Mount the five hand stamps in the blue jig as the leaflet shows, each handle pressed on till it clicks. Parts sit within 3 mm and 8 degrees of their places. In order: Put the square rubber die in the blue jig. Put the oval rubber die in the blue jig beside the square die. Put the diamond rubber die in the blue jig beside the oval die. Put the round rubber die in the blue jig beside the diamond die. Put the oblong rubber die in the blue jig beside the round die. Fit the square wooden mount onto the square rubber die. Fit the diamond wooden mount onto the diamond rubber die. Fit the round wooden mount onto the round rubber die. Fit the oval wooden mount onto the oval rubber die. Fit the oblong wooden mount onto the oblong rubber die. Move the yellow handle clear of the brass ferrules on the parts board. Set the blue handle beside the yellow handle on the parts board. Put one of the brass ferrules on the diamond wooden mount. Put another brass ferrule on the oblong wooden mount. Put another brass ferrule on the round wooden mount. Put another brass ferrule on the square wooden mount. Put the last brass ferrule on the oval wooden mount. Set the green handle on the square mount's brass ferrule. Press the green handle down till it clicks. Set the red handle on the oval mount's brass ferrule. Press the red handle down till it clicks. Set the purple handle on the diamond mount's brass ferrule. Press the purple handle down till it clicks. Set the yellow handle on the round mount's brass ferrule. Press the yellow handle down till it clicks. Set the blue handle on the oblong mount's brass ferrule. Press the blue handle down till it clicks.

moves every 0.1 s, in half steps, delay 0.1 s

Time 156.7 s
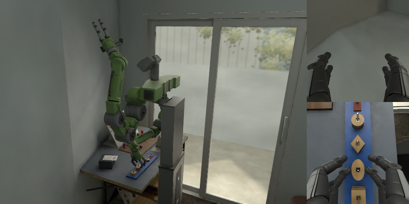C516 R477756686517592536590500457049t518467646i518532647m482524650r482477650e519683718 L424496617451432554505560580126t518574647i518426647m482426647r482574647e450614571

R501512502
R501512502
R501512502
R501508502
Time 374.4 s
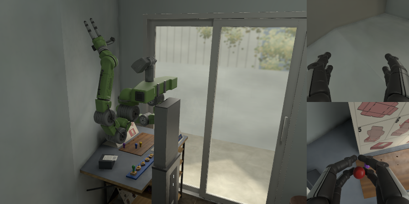C516 R418727775483597514559499581001t518492647i518508647m482515649r482488648e490671722 L413495620454432557510560579126t518574647i518426647m482426647r482574647e435613573

R464490403511474524500
R478496430510480522500
R489500463505488513500
R496502488
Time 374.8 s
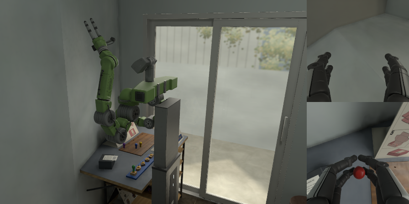C516 R410725757466592518545499589001t518492647i518508647m482515649r482488648e500674712 L413495620454432557510560580126t518574647i518426647m482426647r482574647e435613573

hold
hold
hold
hold
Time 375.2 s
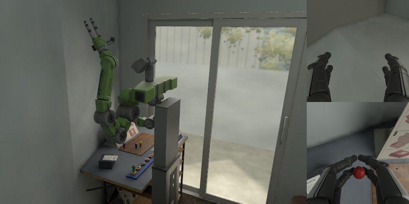C516 R410725756465592518544500590001t518492647i518508647m482515649r482488648e501674712 L413495620454432557510560579126t518574647i518426647m482426647r482574647e435613573

hold
R504500503
R504500503
hold
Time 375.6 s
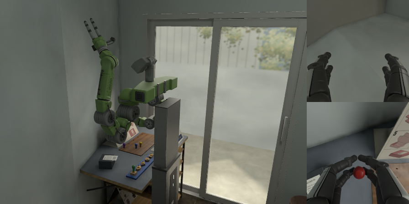C516 R410725756465592518544500590001t518492647i518508647m482515649r482488648e501674712 L413495620454432557510560579126t518574647i518426647m482426647r482574647e435613573

hold
B497501495
B489504482
B478509464
B468513448
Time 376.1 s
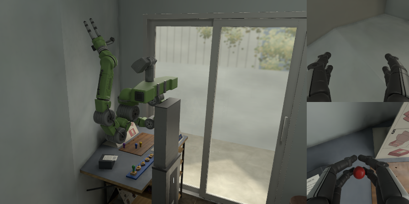C516 R413726757466592518546500589001t518492647i518508647m482515649r482488648e503674710 L412495622455432558512560579126t518574647i518426647m482426647r482574647e435613573

B463516441
B464515442
B470513451
B479509466
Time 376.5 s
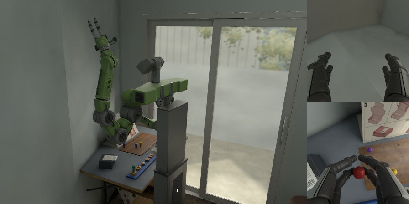C516 R442725758468592524560500580001t518492647i518508647m482515649r482488648e523674697 L421495623466432564524560576126t518574647i518426647m482426647r482574647e433613572

B491504483
B495499485
B490497474
B484497461
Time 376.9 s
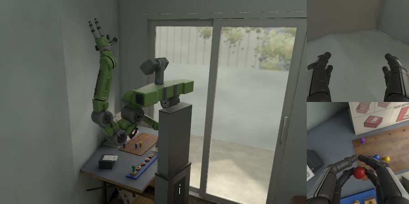C516 R453725757471592526566499575001t518492647i518508647m482515649r482488648e529674692 L421495624470432567530560574126t518574647i518426647m482426647r482574647e430613575

B483497459
B487497471
hold
hold
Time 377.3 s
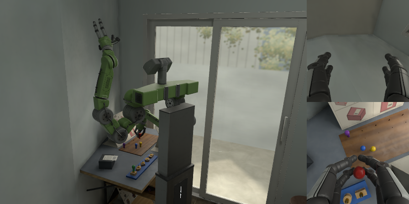C516 R473725761473592529573500568001t518492647i518508647m482515649r482488648e541674686 L428494632478432570538560571126t518574647i518426647m482426647r482574647e431613580

hold
hold
L498500509
hold
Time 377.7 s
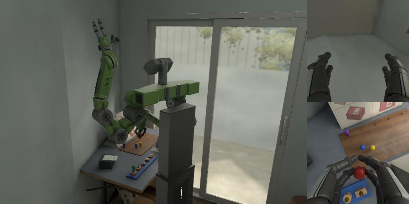C516 R472725761474592529573500568001t518492647i518508647m482515649r482488648e541674687 L425495633477432570538560570126t518574647i518426647m482426647r482574647e430613581

hold
hold
hold
hold
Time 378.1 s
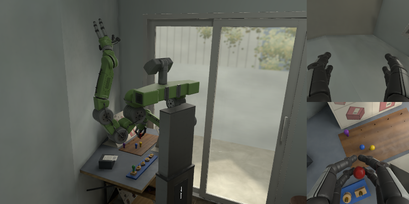C516 R473725761473592529573500568001t518492647i518508647m482515649r482488648e541674687 L428495632478432570538560571126t518574647i518426647m482426647r482574647e431613580

R495504485500486500500e508508491
R495508464500470500500
R497512442500454500500
R498512429502446501500
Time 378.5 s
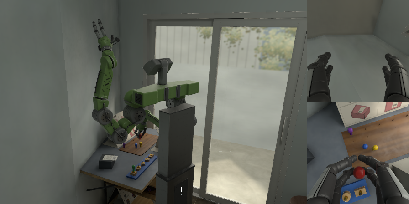C516 R471726757471592526566500575001t518492647i518508647m482515649r482488648e543675685 L426495633477432570538560570126t518574647i518426647m482426647r482574647e430613580

R497514424499440502500
R496514422499438502500
R495516424499438502500
R496520425499438502500
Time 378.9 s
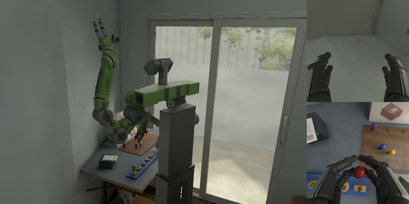C516 R470729741462592512529499596001t518492647i518508647m482515649r482488648e548676679 L427495632478432570538560571126t518574647i518426647m482426647r482574647e431613580

R499520425497438500500
R502520425498438499500
R505520425498438499500
R506520426497438500500
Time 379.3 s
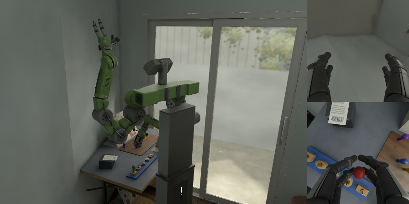C516 R469733724461592494484499599001t518492647i518508647m482515649r482488648e552677677 L426495632478432570538560571126t518574647i518426647m482426647r482574647e431613580

R508520427497438500500
R508522427499438502500
R508522427500438500500
R509522428498438499500
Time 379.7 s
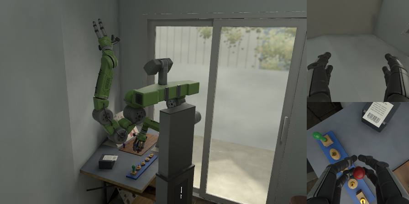C516 R470737708467592478443499582001t518492647i518508647m482515649r482488648e553678676 L427495632478432570538560571126t518574647i518426647m482426647r482574647e431613580

R510522427498438499500
R512524428498440499500
R512522431498440499500
R511520435498442499500
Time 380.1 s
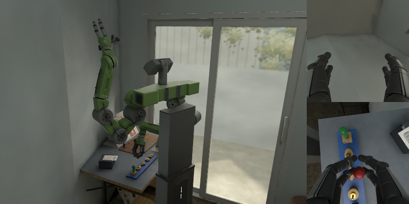C516 R473742692481592466413500548001t518492647i518508647m482515649r482488648e553679678 L426495632478432570538560571126t518574647i518426647m482426647r482574647e431613580

R509516447500454500500
R507512461499466502500
R506508481497482500500
R504502495
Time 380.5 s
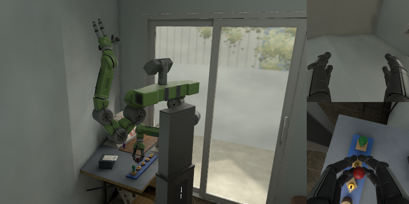C516 R475746680494592462401500515001t518492647i518508647m482515649r482488648e551680680 L426495632478432570538560571126t518574647i518426647m482426647r482574647e431613580

hold
hold
hold
hold
R505502497e504488498
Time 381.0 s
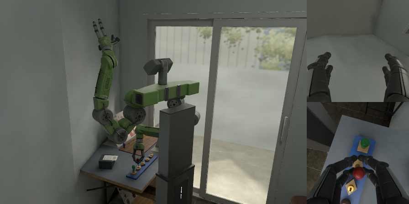C516 R475746679495592461401500513001t518492647i518508647m482515649r482488648e551680680 L426495632478432570538560571126t518574647i518426647m482426647r482574647e431613580

R508504497502500501500
R508502497
R506500500
hold
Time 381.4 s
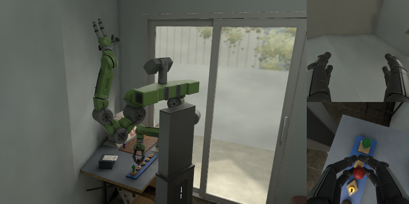C516 R476747679495592461401500513001t518492647i518508647m482515649r482488648e552679680 L426495632478432570538560571126t518574647i518426647m482426647r482574647e431613580

hold
R502502501
R500504503
R502506501
R502508501
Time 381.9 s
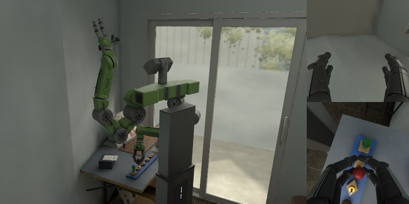C516 R476747679495592461401500513001t518492647i518508647m482515649r482488648e552679680 L426495632478432570538560571126t518574647i518426647m482426647r482574647e431613580

R502508501
R502508501
R503506500
hold
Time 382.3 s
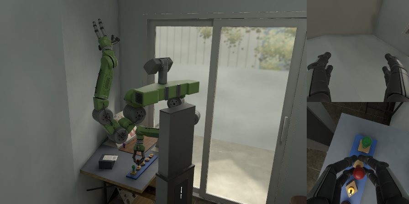C516 R476749679495592461401500513001t518492647i518508647m482515649r482488648e551680680 L426495632478432570538560571126t518574647i518426647m482426647r482574647e431613580

hold
R502502501
R502506501
R503510500
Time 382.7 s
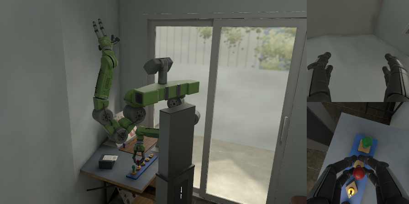C516 R476749679495592461401500513001t518492647i518508647m482515649r482488648e551680680 L426495632478432570538560571126t518574647i518426647m482426647r482574647e431613580

R503508500
R502504501
hold
hold
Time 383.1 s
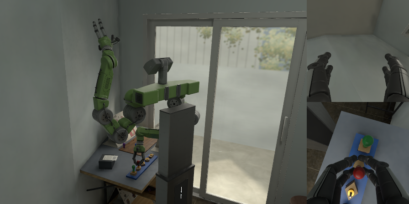C516 R476751679495592461401500513001t518492647i518508647m482515649r482488648e551680680 L426495632478432570538560571126t518574647i518426647m482426647r482574647e431613580

hold
Rm500505500r500496499
Rm500504499
Rm500504499r500495499
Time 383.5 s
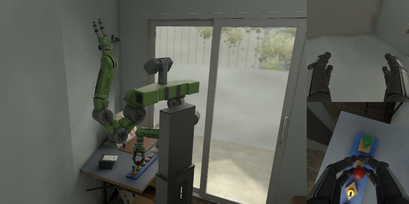C516 R476751679495592461401500513001t518492647i518508647m482516649r482488648e551680680 L426495632478432570538560571126t518574647i518426647m482426647r482574647e431613580

Rm500506500r500495500
Rm500506500r500494500
Rm500505499r500494500
Rm500504499r500494500
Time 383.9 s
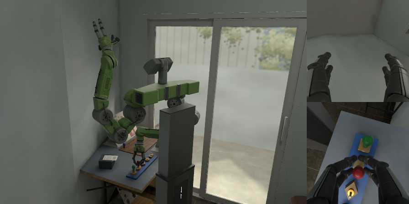C516 R476751679495592461401500513001t518492647i518508647m482522648r482482647e551680680 L426495632478432570538560571126t518574647i518426647m482426647r482574647e431613580

Rm500503499r500494500
hold
hold
hold
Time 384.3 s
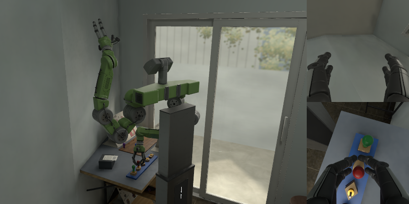C516 R476751679495592461401500513001t518492647i518508647m482526647r482475647e551680680 L426495632478432570538560571126t518574647i518426647m482426647r482574647e431613580

R500480500e500482500
R500460503e500476500
R503458518
R507474535
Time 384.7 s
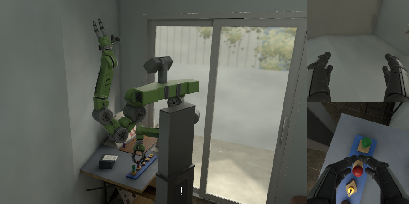C516 R475747679495592461401500513001t518492647i518508647m482526647r482474647e551677680 L426495632478432570538560571126t518574647i518426647m482426647r482574647e431613580

R506490539
R505506534
R504512520
R502512507500498500500
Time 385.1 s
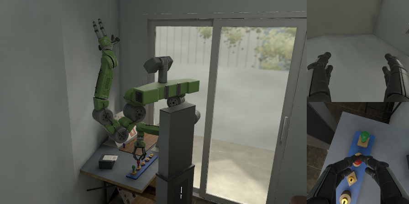C516 R476744686495592461401500513001t518492647i518508647m482526647r482474647e549677680 L426495632478432570538560571126t518574647i518426647m482426647r482574647e431613580

R502512501
R506516500500500500500t500502500i500498499
Rt500503500i500496498
Rt500504500i500494497
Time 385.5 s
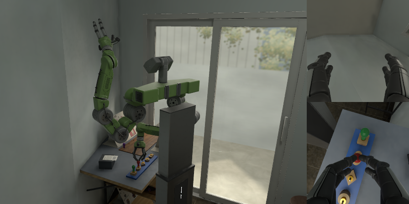C516 R476746687494592460401499512003t519491646i518511648m482526647r482474647e549677680 L427495632478432570538560571126t518574647i518426647m482426647r482574647e431613580

R503512500t499504500i500491496
Ri500488495
R501510498t499503500i500490496
R503494497t500501499i500497499
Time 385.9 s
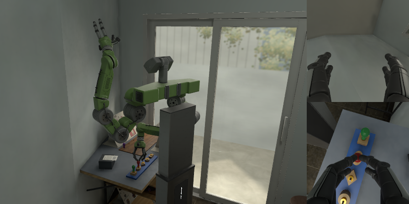C516 R476746687494591460401499512002t519492647i518510647m482526647r482474647e549677680 L427495632478432570538560571126t518574647i518426647m482426647r482574647e431613580

R502476501501502498500t500500499i500502500
R491460519500510500500t500498499i500504501m500502500r500498500e497494500
R482458542499522502500t500489500i500513501m500505500r500494500e485500505
R469476569496534502500t500483500i500516500m500510500r500489500
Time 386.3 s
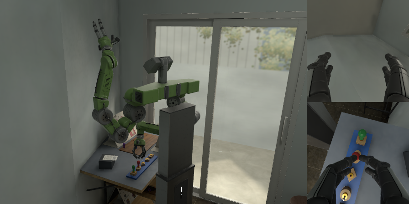C516 R475740690493592460402500518005t519491646i518511647m482527647r482473647e549676680 L426495632478432570538560571126t518574647i518426647m482426647r482574647e430613580

R460496589494544500500t500485500r500492500
R452508601495552503500m500504500r500496500
R450508607495556503500m500499500r500501500 L503500503
R450508613496556505500m500497500r500503500
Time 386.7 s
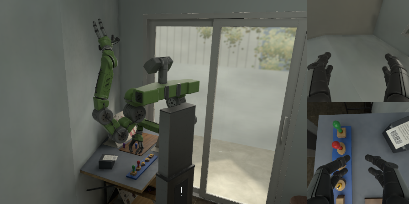C516 R465739709478590461413500549035t519474647i518526647m482535647r482465647e541677686 L426495632477432570538560571126t518574647i518426647m482426647r482574647e431613580

R450508613498556506500m500496500r500504500
R450508613498558506500m500495500r500505500
R451506611498558506500m500495500r500505500
R453506613500558506500m500495500r500505500
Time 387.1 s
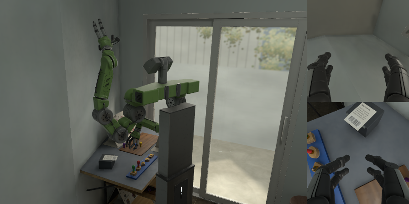C516 R453741733462587470440501580036t519474647i518526647m482531647r482469647e532678696 L426495632477432570538560570126t518574647i518426647m482426647r482574647e431613580

R453508613500558506500r500504500
R451508611501558508500
R453508610501558508500
R454510608502556507500
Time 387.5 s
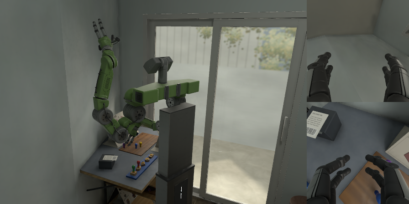C516 R442743757449585487477502597036t519474647i518526647m482527647r482474647e525678706 L426495633477432570538560570126t518574647i518426647m482426647r482574647e431613580

R456514605502554507500
R465520583503540505500
R477522557505526504500
R488514529
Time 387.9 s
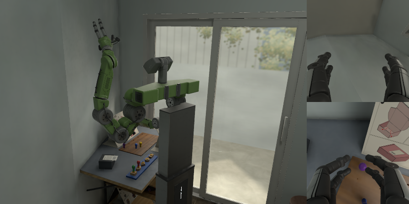C516 R433746777445583504509502600036t519474647i518526647m482526647r482474647e517676717 L426495633477432570538560570126t518574647i518426647m482426647r482574647e431613580

hold
hold
hold
R503514500500502500500
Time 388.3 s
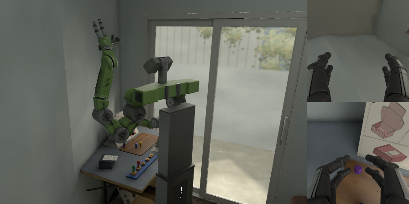C516 R432748780444583507512500599036t519474647i518526647m482526647r482474647e515676719 L427495632478432570538560571126t518574647i518426647m482426647r482574647e431613580

R501532498
R501540498500502500500
R502538501502502501500
R503538500
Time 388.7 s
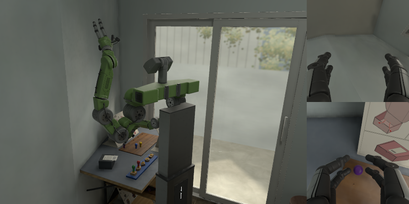C516 R432754780445583507514500599036t519474647i518526647m482526647r482474647e514677719 L426495632477432570538560571126t518574647i518426647m482426647r482574647e431613580

R503532500
R504518498
hold
hold
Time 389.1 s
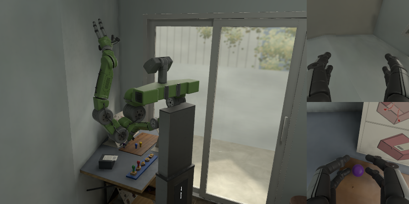C516 R432760780444583508514500599036t519474647i518526647m482526647r482474647e513678721 L426495632478432570538560571126t518574647i518426647m482426647r482574647e431613580

hold
R500500500
hold
R500498500
hold
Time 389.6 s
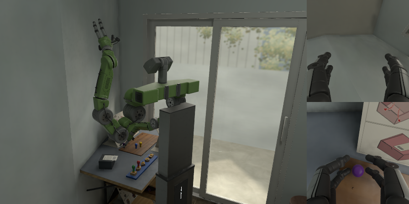C516 R432760780444583508514500599036t519474647i518526647m482526647r482474647e513678721 L426495632478432570538560571126t518574647i518426647m482426647r482574647e431613580

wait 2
Rt499507502i500496501m500496501r500504501
hold
Rt500508501i500496501m500496501r500504501
Rt500511499i500495501m500495501r500505501
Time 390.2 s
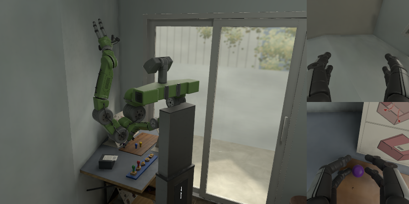C516 R432760780444583508514500599029t518479648i518524647m482524648r482476648e513678721 L426495632478432570538560571126t518574647i518426647m482426647r482574647e431613580

Rt500511498i500495501m500494500r500506500
Ri500494500m500493500r500507500
Ri500493499m500492499r500507499
Ri500492499m500492499r500507499
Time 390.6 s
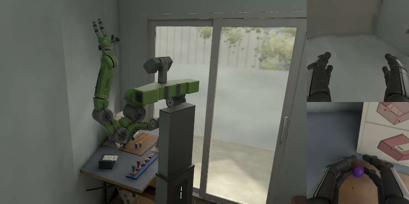C516 R432760780444583508514500599012t518491647i518519648m482518648r482482648e513678721 L426495632478432570538560571126t518574647i518426647m482426647r482574647e431613580

Ri500493498m500492498r500508498
Ri500494499m500491498r500508498
Rm500491497
hold
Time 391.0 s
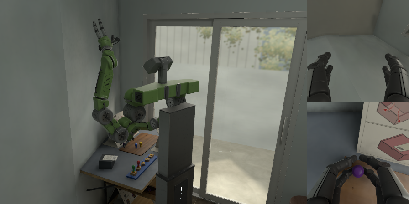C516 R432760780444583508514500599003t518491646i518510647m482513648r482486648e513678721 L426495632478432570538560571126t518574647i518426647m482426647r482574647e431613580

R503494500
R504474498
R508454491500496500500
R524456463500482500500
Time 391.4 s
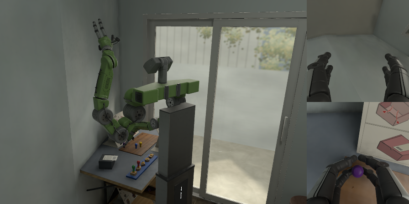C516 R432758780444583508514500599001t518492646i518508647m482513648r482486648e514678720 L426495633478432570538560571126t518574647i518426647m482426647r482574647e431613580

R542468433500468500500
R556480411500456500500
R561488399500450500500
R565494395498446499500e546516450
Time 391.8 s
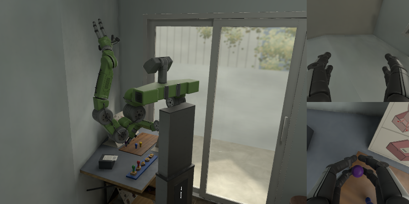C516 R439750767444583497494499600001t518492646i518508647m482513648r482486648e522680711 L426495632478432570538560571126t518574647i518426647m482426647r482574647e431613580

R565494395497446500500e542514452
R566494393497446500500e539510452
R567494392497446500500
R567494392498446499500
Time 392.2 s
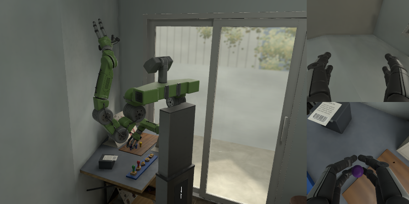C516 R453749745449583477458499591001t518492646i518508647m482513648r482486648e532683699 L426495632478432570538560571126t518574647i518426647m482426647r482574647e431613580

R567494392498444499500
R569494390496444499500
R567494392496446499500
R568494395498446499500
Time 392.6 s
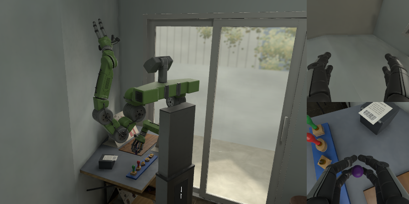C516 R467747721462583460426499568001t518492646i518508647m482513648r482486648e540682689 L426495632478432570538560571126t518574647i518426647m482426647r482574647e431613580

R564494399498448499500
R555496415496456499500
R541496438496468499500
R523498467497482500500
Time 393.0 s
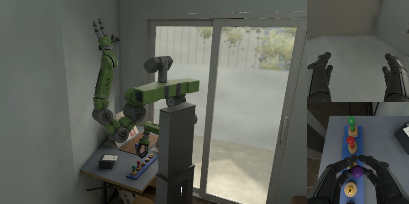C516 R480746701478583449408499538001t518492646i518508647m482513648r482486648e548680680 L427495632478432570538560571126t518574647i518426647m482426647r482574647e431613580

hold
hold
R503500500498498499500
R503500500
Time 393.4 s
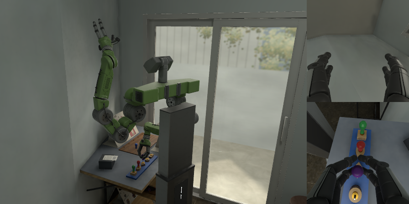C516 R483745696482583447405500531001t518492646i518508647m482513648r482486648e550679678 L427495632478432570538560571126t518574647i518426647m482426647r482574647e431613580

hold
hold
R502504501
R500508500
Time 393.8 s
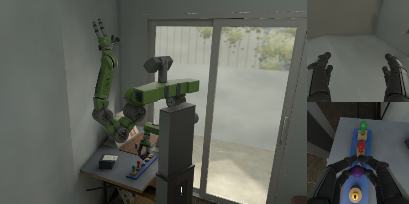C516 R483746696483583447405500530001t518492646i518508647m482513648r482486648e549679679 L427495632478432570538560571126t518574647i518426647m482426647r482574647e431613580

R500508500
R503508500
R503510500
R503510500
